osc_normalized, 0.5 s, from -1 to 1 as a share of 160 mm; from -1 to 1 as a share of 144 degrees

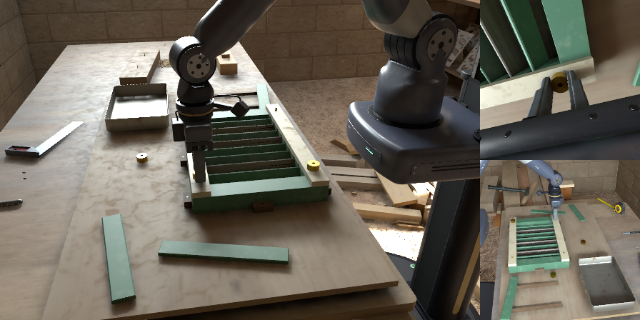R 539 110 96, 0 0 -100, -3 100 0, 23. Base. Camera 564 835 520, -13 -87 -48, -99 15 0

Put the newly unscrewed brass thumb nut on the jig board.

[0.000, -0.003, 0.002, 0.000, 0.000, 0.001, 0.40, 0.000, 0.000, 0.000]
